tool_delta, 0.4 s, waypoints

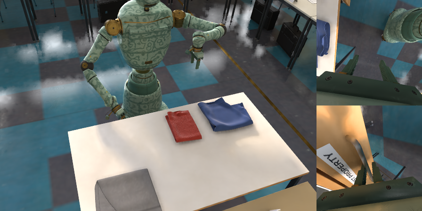R -140 1455 1283, 64 52 -57, -18 82 54, 17. L 299 1169 1609, 0 100 1, -40 -1 92, 61. Base. Camera 2150, 3 70 71, 100 -4 0

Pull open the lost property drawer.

R500500499501500500483 L500500500 B500500499
